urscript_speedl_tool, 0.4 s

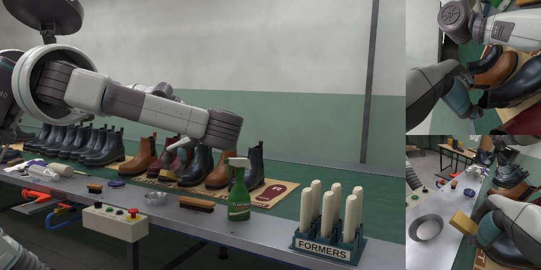R -124 416 1515, -12 97 -19, -84 0 54, 33, tips 22 31 153, 30 84 154, 6 84 154. L -18 264 1701, 35 76 54, -83 0 55, 75, tips 21 -10 153, 29 -105 154, 6 -106 154. Base. Camera 1253, 0 16 99, 100 -1 0

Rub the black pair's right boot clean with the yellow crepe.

speedl(in_tool([-0.020, -0.002, 0.003, 0.00, -0.01, 0.00]), a=5) # right
rq_move(217) # right
set_thumb([0.000, 0.000, 0.000]) # right
set_index([0.000, 0.000, 0.000]) # right
set_middle([0.000, 0.000, 0.000]) # right
speedl(in_tool([0.020, 0.001, 0.048, 0.00, 0.00, 0.00]), a=5) # left
rq_move(113) # left
set_thumb([0.000, -0.018, 0.000]) # left
set_index([0.003, 0.015, 0.000]) # left
set_middle([-0.001, 0.013, 0.000]) # left
set_base([0.000, 0.000, 0.000])
